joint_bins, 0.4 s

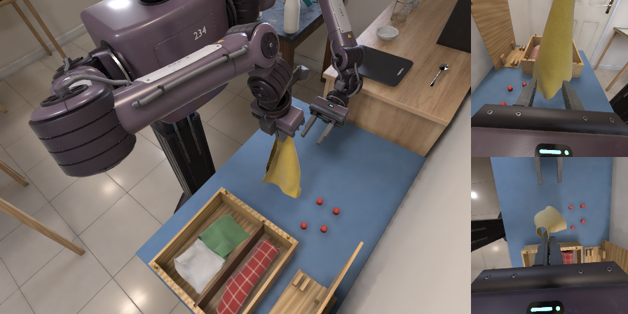R joints 115 15 -97 113 -67 21 98, 359 65 352, -2 21 -98, 100 9 0, 2. L joints 81 88 -123 110 -15 49 -145, 356 215 210, 9 -94 -34, -100 -10 -1, 45. Torso joints 821. Base. Camera 651 -292 901, -48 34 -80, 69 72 -10

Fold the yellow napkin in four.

128 128 128 128 128 128 128 0 128 128 128 128 128 128 128 103 128 128 128 128
